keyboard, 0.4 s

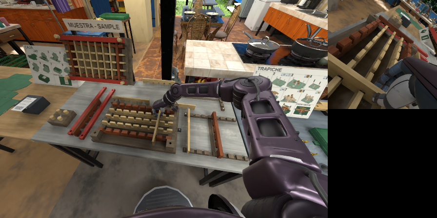R -30 517 387, -1 99 -11, -98 1 18, 5, tips 13 30 105, 20 47 106, 5 48 105, -9 36 47, -18 35 43. Base. Camera 607, 0 76 64, 100 0 0

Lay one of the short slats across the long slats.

> f17 s1 i1 x5
